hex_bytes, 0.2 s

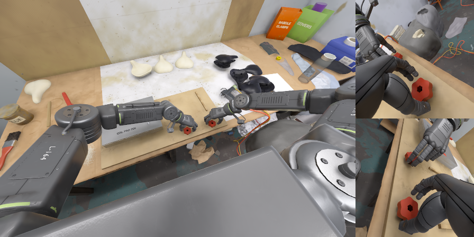R 199 588 339, 0 100 0, -100 0 9, 52, tips 13 7 105, 20 71 106, 5 71 105, -8 34 56, -18 33 50. L 54 589 294, 0 100 0, -100 0 -7, 51, tips 13 -8 104, 20 -71 105, 5 -72 106, -8 -33 55, -18 -33 50. Camera 635, 0 85 53, 100 0 0

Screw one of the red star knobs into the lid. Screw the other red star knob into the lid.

8008018298008008007618008298008007D68008007CF8008008008008008008008037FE8228017F57F97E68007CC800800834800800831800800800800800800800
